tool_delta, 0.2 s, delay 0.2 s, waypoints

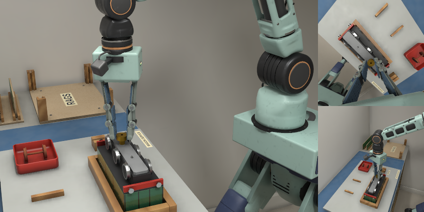R -85 414 893, 1 100 0, -99 1 10, 25. Base. Camera 568, 0 37 93, 100 0 0

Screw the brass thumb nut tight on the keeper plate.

R500500502500500538508 B500500500
